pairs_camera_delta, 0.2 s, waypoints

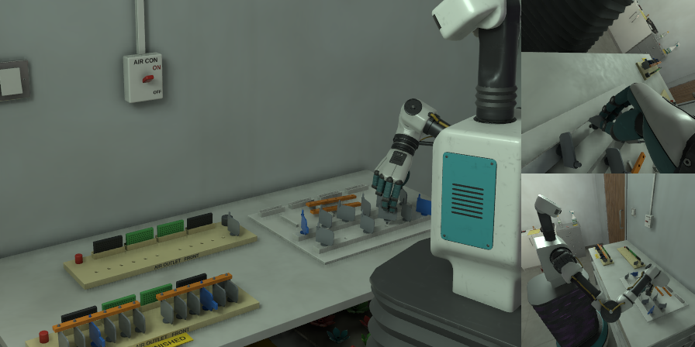R 324 81 1921, -18 92 35, -41 26 -87, 0, tips 15 41 124, 24 54 125, 7 55 125, -10 40 64, -21 39 58. Base. Camera 822, 2 -94 -35

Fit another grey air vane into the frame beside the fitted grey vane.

position x=-30 y=-41 z=-23 rotation rx=-0.2 ry=+0.7 rz=-0.3 thumb thumb_x=+2 thumb_y=+15 thumb_z=-6 index index_x=-2 index_y=-7 index_z=-3 middle middle_x=-1 middle_y=-8 middle_z=-4 ring ring_x=+0 ring_y=+0 ring_z=-4 little little_x=+0 little_y=+0 little_z=-4 | base forward=+0 left=-1 turn_left=+0.0
